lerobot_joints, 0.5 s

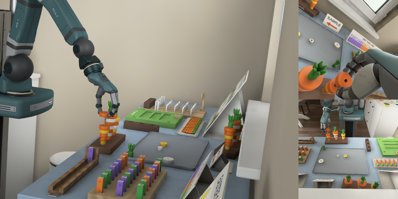R joints 24 5 128 10 0, 492 -172 143, 0 0 -100, 92 -40 0, 36, tips 15 22 124, 24 72 125, 6 73 125. Torso joints 487. Base. Camera 1016 -1806 515, -22 96 -18, 97 24 10
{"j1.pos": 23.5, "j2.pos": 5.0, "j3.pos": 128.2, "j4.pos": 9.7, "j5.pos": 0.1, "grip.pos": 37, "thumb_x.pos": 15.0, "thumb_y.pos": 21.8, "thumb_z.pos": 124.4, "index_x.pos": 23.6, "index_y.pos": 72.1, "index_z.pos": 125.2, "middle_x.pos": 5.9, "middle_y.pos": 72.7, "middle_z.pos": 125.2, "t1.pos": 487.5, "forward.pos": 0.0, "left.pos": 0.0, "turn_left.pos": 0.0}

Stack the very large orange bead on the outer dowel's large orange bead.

{"j1.pos": 23.7, "j2.pos": 6.0, "j3.pos": 128.3, "j4.pos": 8.5, "j5.pos": 0.0, "grip.pos": 22, "thumb_x.pos": 15.9, "thumb_y.pos": 35.5, "thumb_z.pos": 121.5, "index_x.pos": 22.7, "index_y.pos": 65.8, "index_z.pos": 124.1, "middle_x.pos": 5.9, "middle_y.pos": 66.6, "middle_z.pos": 124.0, "t1.pos": 487.5, "forward.pos": 0.0, "left.pos": 0.0, "turn_left.pos": 0.0}
